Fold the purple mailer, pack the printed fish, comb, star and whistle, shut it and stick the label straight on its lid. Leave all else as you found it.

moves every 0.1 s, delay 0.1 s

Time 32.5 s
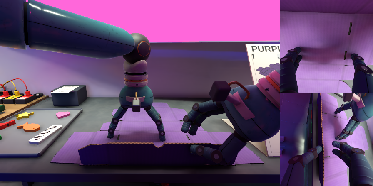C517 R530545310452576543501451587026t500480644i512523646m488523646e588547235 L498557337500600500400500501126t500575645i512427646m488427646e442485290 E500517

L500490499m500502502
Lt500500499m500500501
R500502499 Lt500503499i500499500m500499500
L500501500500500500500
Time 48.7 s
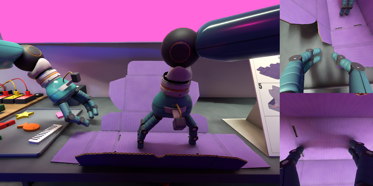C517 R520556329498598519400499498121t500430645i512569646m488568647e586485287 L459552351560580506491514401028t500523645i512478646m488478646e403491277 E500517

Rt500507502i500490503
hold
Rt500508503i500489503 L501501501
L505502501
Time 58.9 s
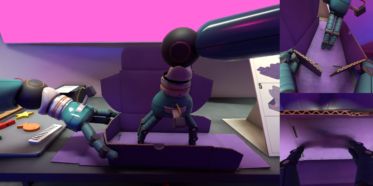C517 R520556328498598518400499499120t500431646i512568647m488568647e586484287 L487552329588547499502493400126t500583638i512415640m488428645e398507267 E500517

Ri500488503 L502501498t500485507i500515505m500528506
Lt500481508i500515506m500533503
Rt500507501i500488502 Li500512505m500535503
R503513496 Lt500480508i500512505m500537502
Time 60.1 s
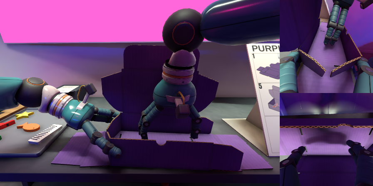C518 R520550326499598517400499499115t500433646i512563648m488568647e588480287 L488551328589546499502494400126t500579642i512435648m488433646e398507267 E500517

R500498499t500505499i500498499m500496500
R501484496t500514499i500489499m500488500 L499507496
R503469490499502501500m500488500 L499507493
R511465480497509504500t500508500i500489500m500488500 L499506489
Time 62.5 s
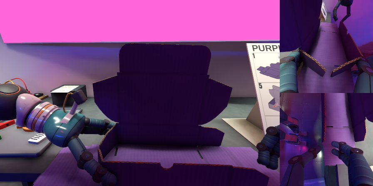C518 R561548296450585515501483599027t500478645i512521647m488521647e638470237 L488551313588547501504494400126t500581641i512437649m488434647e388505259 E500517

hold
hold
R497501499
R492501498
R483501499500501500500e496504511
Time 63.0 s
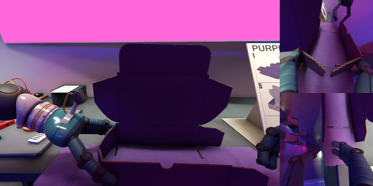C518 R560548295450585515501483598028t500477646i512522647m488522646e638470237 L488551313588547501504494400126t500581641i512437649m488434647e388505259 E500517

R476500502
R480501510501500500500
R490501518502500500500
R494501523503500500500
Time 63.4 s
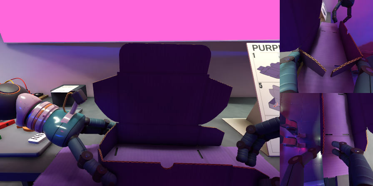C518 R552548298450585517502482598028t500477646i512522647m488522646e636473243 L488551313588547501504494400126t500581641i512437649m488434647e388505259 E500517

R493501524504500499500
R488500523504500498500
R483500520503501497500 L500506497499501500500
R479500516502502495500t500503499
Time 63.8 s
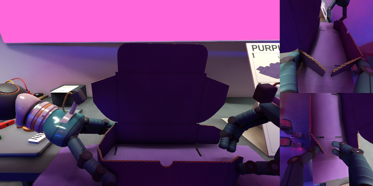C517 R549548307452586520501477597030t500475646i512522647m488522646e632477249 L487551314588547502505494400126t500581641i512436649m488434647e387505259 E500517

R478500511501502495500t500503499 L501505496
R482500507500501498500
R491500503t500504500 Lt500470510i500509502m500528503
R507501497501500504500t500505500
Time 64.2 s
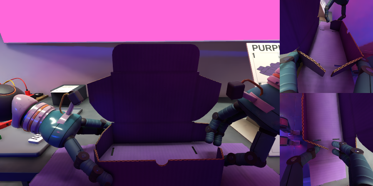C518 R544548311459589520500478597031t500474645i512522647m488522646e627479257 L485551314588547503506494400126t500582641i512435649m488433646e386505258 E500517

R522502493502500507500
R535505498503500507500t500504500 Lt500474508i500513503m500532503
R541507507504499507500t500499500
R538509512505498507500
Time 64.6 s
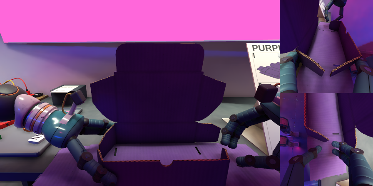C518 R554549310451584523501474597025t500479645i512522647m488522646e633477249 L487551313589547501504493400126t500578643i512433648m488431645e387506259 E500517

R532508516505499506500
R520503530t500499500e497507505
R505499541501499501500t500499500e488511522
R482498530
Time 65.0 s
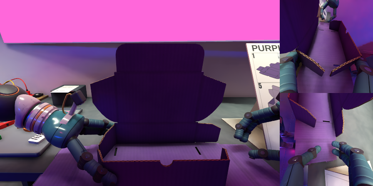C517 R565551320445579527502469595028t500477645i512522647m488522646e635479244 L487551313588547501504494400126t500578643i512433648m488431645e387506259 E500517

R467500509
R472501491499501499500 Lt500476507i500514503m500533503
R486501481498501498500
R493501476497501497500
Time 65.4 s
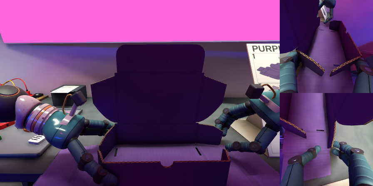C518 R555551323445580526502470595029t500477645i512523647m488522646e630482252 L487551313589546501504493400126t500578643i512433648m488431645e388506259 E500517

R491501475496501496500
R487500477496501495500
R484500481496501494500
R481499487497501494500i500497499
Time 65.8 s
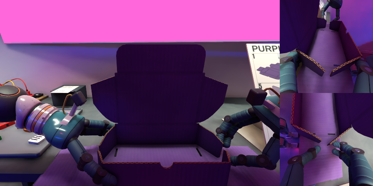C518 R551551313451584522501475597029t500477645i512524647m488522646e631479251 L487551313589546500503494400126t500578643i512433648m488431646e388506259 E500517

R480499491498501494500
R483499495i500495499
R492499499i500494499
R508500504500498503500t500502499i500497499m500498499
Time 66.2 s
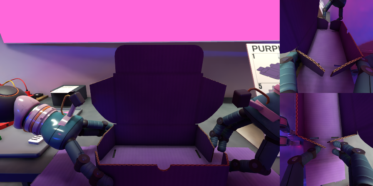C518 R546551310459588522502477597030t500477645i512525647m488522646e629479255 L486552313588547500503494400126t500580642i512434648m488432646e387506258 E500517

R521501508501498505500t500506499i500495499m500496499
R520501507501499504500t500507498i500496499m500495499
Rt500498501i500500501m500501501 Lt500476508
Ri500501501
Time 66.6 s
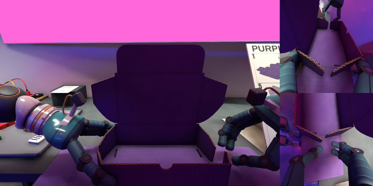C518 R552551312453586522502476597021t500482644i512521646m488519646e631478251 L487552313589547500503494400126t500580642i512434648m488432646e388506259 E500517

hold
R502500500501498500500 Lt500479508i500511503m500528504
R510498496507490502500e507492488 Lt500483506i500508502m500525503
R519495492514481504500e514490475 Lt500486506i500505502m500523504
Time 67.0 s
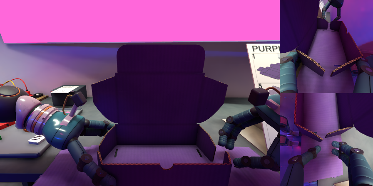C518 R553551312452585522499475597028t500477646i512522647m488521647e631478251 L487552313589546500503494400126t500580642i512433648m488432646e388506259 E500517

R523493489517476505500e516498468 Lt500488505i500503501m500521503
R523493489518475505500e514507467 Lt500490505i500502501m500520504
R522493491518476505500e511511469 Lt500491504m500519503
R522494491519475505500e508517471 Lt500492504i500502501
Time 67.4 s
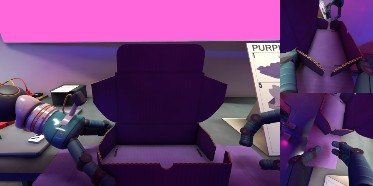C518 R562547307439576523470451582028t500477646i512522647m488521647e637476239 L487551313588547500503494400126t500582641i512432648m488432646e387506259 E500517

R523497489521472505500e505528472 Lm500518504
R522500488522469505500e501540475 Lt500492503i500502500m500517503
R523504487524466506500e497542482 Lt500492504i500501500
R523507488526464507500
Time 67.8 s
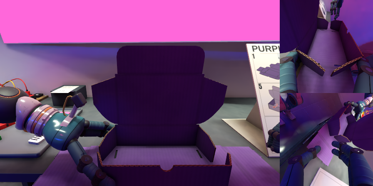C518 R571546302425564514447428544028t500477646i512522647m488521647e640488227 L487552313588547500504494400126t500582641i512432648m488432646e388506259 E500517

R514520493522471507500
R502537499514481506500
R484533501507490504500
R469515501
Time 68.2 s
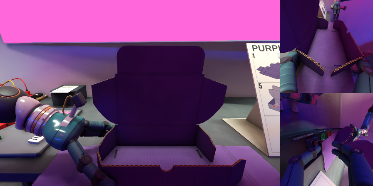C518 R575556299415553500447415502028t500477646i512522647m488521647e635505227 L487552313588547500504494400126t500583641i512432647m488432646e388506259 E500517

R472503501 Lm500515503
R488500500
R498500500
hold
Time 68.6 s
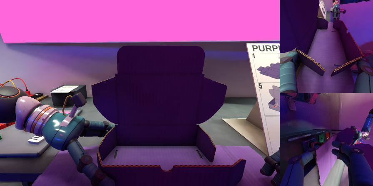C518 R567558299415553500447415500028t500477646i512522647m488521647e632510229 L487552313588547500503494400126t500583641i512432647m488432646e388506259 E500517

Rt500502500i500498500m500498500
R501498500t500505500i500495500m500495500
R502495500500500499500t500505500i500495500m500495500
R502492500500500498500t500505500i500495500m500495500
R503490501500500497500t500500499i500495500m500495500e505488502
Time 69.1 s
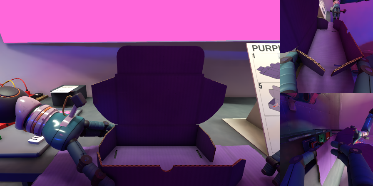C518 R567557299416554500446416500021t500480646i512518647m488518647e632509228 L487552313588547500503494400126t500583641i512432647m488432646e388506259 E500517

R503490502t500499500i500495500m500495500e505488503
R503490503500500498500i500494500m500494500e503491503
R503492504500500498500i500494500m500494500 Li500502501
R503491505500500498500i500494500m500494500
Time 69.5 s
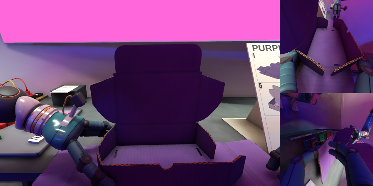C518 R568553300417556500444417500016t500480646i512513647m488512647e634505229 L487552313588547500504493400126t500583641i512431647m488432646e388506259 E500517

R502494505500500498500i500494500m500494500
R502495505t500503499i500499499m500499499 Li500503501
R501497503t500510496i500495497m500495497
R500499501500500499500t500519492i500489494m500489494
